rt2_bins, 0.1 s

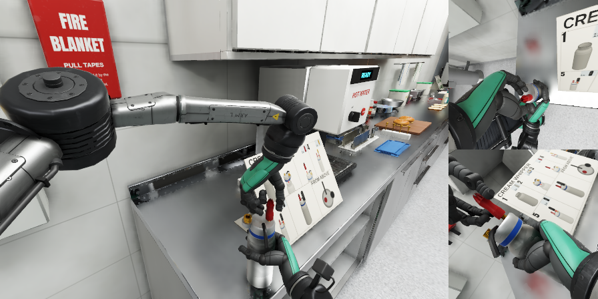R 514 92 114, 16 99 -4, 99 -16 2, 34, tips 16 15 124, 21 67 123, 4 61 124, -12 66 121, -27 81 109. L 510 49 231, 1 -35 -94, -2 -94 35, 27, tips 15 -26 124, 24 -68 125, 7 -68 125, -10 -40 65, -21 -39 59. Base. Camera 108 27 535, 88 28 -39, 29 -96 -1

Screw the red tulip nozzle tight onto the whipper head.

0 128 128 128 128 128 128 202 128 128 128 128 128 128 128 128 128 128 128 128 128 128 128 127 128 128 123 130 165 182 128 128 128 128 128 128 128 128 128 128 128 128 128 128 128 128 128 128
